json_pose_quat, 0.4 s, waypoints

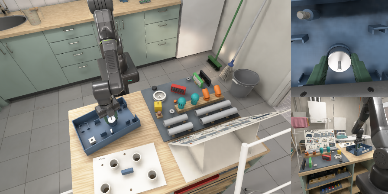R 514 -137 43, 1 0 -100, -23 97 0, 41. Base. Camera 1084 -108 800, -64 19 -74, 33 94 -5
{"arm": {"position": [0.514, -0.137, 0.043], "rotation": [0.003, -0.114, 0.994, 0.001], "gripper": 0.041}, "base": [0.000, 0.000, 0.000]}

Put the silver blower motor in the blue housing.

{"arm": {"position": [0.514, -0.136, 0.034], "rotation": [0.003, -0.114, 0.994, 0.002], "gripper": 0.027}}
